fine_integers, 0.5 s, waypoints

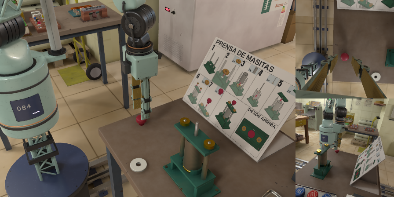R 547 367 78, 0 0 -100, 100 -9 0, 62. Camera 1270 -22 703, -71 41 -58, 51 86 -1
54668,36702,7779,23182,21178,3,6205

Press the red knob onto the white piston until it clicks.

54678,36711,6593,23082,21253,-1,6192
